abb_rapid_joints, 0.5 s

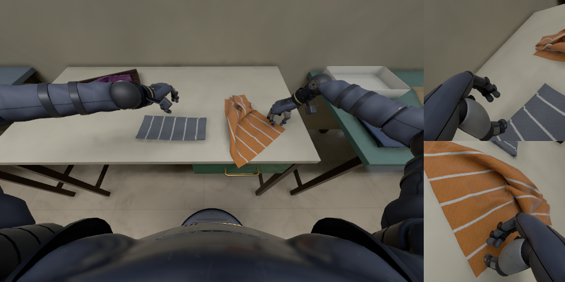R joints 75 56 -86 81 101 -63 -51, 555 -314 882, -7 -22 -97, 32 92 -23, 16, tips 15 31 124, 24 61 126, 7 64 125, -10 40 66, -21 39 59. L joints 100 56 -112 120 38 -46 72, 558 164 993, 24 -8 -97, -92 31 -25, 40, tips 15 -20 124, 24 -74 126, 6 -74 125, -10 -40 66, -21 -39 60. Torso joints 705. Base. Head 0 57. Camera 120 0 1402, 54 0 -84, 0 -100 0
T_ROB_R: MoveAbsJ [74.6,55.8,-86.2,81.4,100.5,-63.4,-50.6], vmax, fine, tool0;
T_ROB_R: g_MoveTo 16.4;
T_ROB_R: Set_thumb [15.2,30.9,124.5];
T_ROB_R: Set_index [23.6,61.0,125.8];
T_ROB_R: Set_middle [6.7,63.5,125.2];
T_ROB_R: Set_ring [-9.6,40.1,65.9];
T_ROB_R: Set_little [-21.5,39.5,59.2];
T_ROB_L: MoveAbsJ [100.3,55.7,-112.0,120.3,37.8,-46.2,71.9], vmax, fine, tool0;
T_ROB_L: g_MoveTo 39.7;
T_ROB_L: Set_thumb [14.6,-19.7,124.4];
T_ROB_L: Set_index [24.0,-74.4,125.7];
T_ROB_L: Set_middle [6.3,-74.3,125.3];
T_ROB_L: Set_ring [-9.8,-40.3,65.8];
T_ROB_L: Set_little [-21.3,-39.2,59.6];
Set_torso [704.7];
Set_base [0.0,0.0,0.0];
Set_head [0.0,57.3];

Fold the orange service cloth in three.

T_ROB_R: MoveAbsJ [66.6,61.9,-80.3,81.7,112.0,-53.5,-57.2], vmax, fine, tool0;
T_ROB_R: g_MoveTo 0.0;
T_ROB_R: Set_thumb [15.3,42.7,121.5];
T_ROB_R: Set_index [22.6,51.7,123.9];
T_ROB_R: Set_middle [5.7,54.8,123.3];
T_ROB_R: Set_ring [-9.6,40.1,65.5];
T_ROB_R: Set_little [-21.3,39.5,59.0];
T_ROB_L: MoveAbsJ [100.2,55.7,-112.0,120.3,37.8,-46.2,71.9], vmax, fine, tool0;
T_ROB_L: Set_thumb [14.8,-19.9,124.4];
T_ROB_L: Set_index [23.9,-74.5,125.7];
T_ROB_L: Set_middle [6.2,-74.4,125.2];
T_ROB_L: Set_ring [-9.8,-40.2,65.8];
T_ROB_L: Set_little [-20.8,-39.4,59.6];
Set_base [0.1,0.0,0.0];
